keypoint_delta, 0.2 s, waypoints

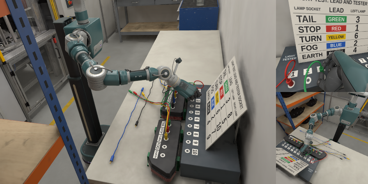R 232 676 937, 39 85 37, 70 -1 -71, 2, tips 17 34 106, 18 58 108, 7 45 62, -10 44 55, -22 42 50. Base. Camera 788, -5 55 83, 100 10 0

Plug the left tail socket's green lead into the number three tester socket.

R500505503500504492494504498t501508496i502491494m500500499r500499500l500501499 B500500500
